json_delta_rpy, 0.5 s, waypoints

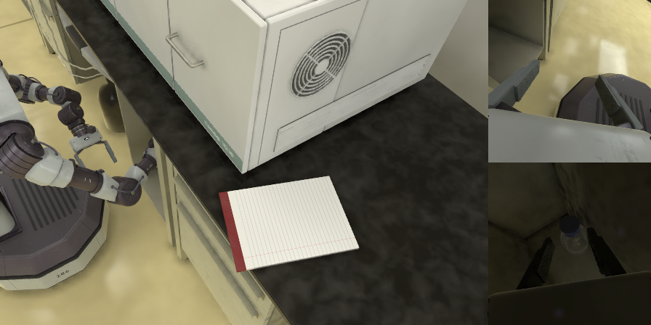R 741 -235 206, 75 -27 -60, -34 -94 0, 59. L 293 -67 208, 5 -86 -52, -99 -9 6, 104. Camera 112 -1113 1562, 39 46 -80, 82 -57 8

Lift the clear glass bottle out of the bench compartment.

{"right": {"position": {"x": 49.6, "y": -18.0, "z": -40.9}, "rotation": {"roll": -0.1, "pitch": 0.2, "yaw": -0.1}}, "left": {"position": {"x": 0.2, "y": 0.1, "z": -0.2}}}
